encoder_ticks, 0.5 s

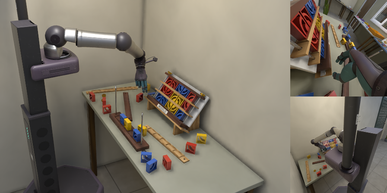R joints 26 95 61 66 80 -99 -10, 580 -91 130, 9 -13 -99, -57 -82 6, 35, tips 15 22 124, 24 71 125, 6 72 125, -10 40 66, -21 40 60. Torso joints 889. Base. Camera -419 -1515 960, 51 73 -45, 83 -56 4
2349,3126,2738,2801,2963,926,1931,35,15,22,124,24,71,125,6,72,125,-10,40,66,-21,40,60,889,0,0,2048

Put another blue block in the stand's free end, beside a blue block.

2197,3175,2699,2625,2865,1071,1750,35,15,22,124,24,71,125,6,72,125,-10,40,66,-21,40,60,889,0,0,2048
